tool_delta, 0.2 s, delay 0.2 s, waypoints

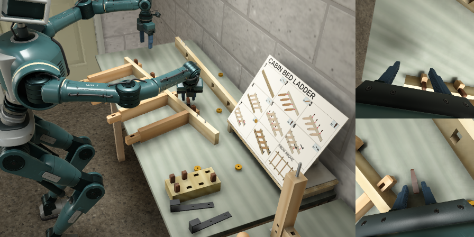R 48 928 1382, -2 91 42, 100 0 6, 34. L -164 850 1775, -3 100 -2, 55 0 -83, 75. Base. Camera 964, 0 60 80, 100 0 0

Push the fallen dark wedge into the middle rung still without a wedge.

R492501516500500500500 L500500500500500501500 B500500500
